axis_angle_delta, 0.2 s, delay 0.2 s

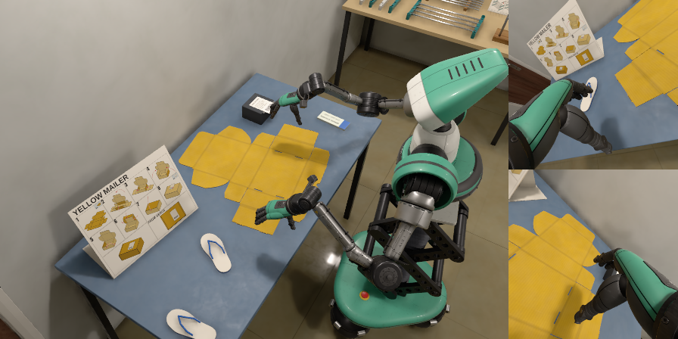R 590 -83 240, 0 0 -100, 100 0 0, 96, tips 15 -12 123, 21 106 124, 4 106 125, -13 107 122, -28 104 102. L 465 378 191, 0 0 -100, -100 0 0, 96, tips 15 12 123, 21 -106 124, 4 -106 125, -13 -107 122, -28 -104 102. Base. Camera 207 1252 1462, 24 -62 -74, -93 -37 0

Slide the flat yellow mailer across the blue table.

right position: 1.4 -1.6 -2.0; rotation: -0.03 -0.40 0.91 4.1; gripper: 9.0; thumb: 0.0 0.8 0.1; index: 0.0 -0.8 0.1; middle: 0.0 -0.8 0.0; ring: 0.0 -0.8 0.0; little: 0.0 -0.6 0.3
left position: 2.5 -1.8 -1.0; rotation: -0.13 -0.30 -0.94 3.2; gripper: 9.0; thumb: 0.0 -0.8 0.1; index: 0.0 0.8 0.1; middle: 0.0 0.8 0.0; ring: 0.0 0.8 0.0; little: 0.0 0.6 0.3
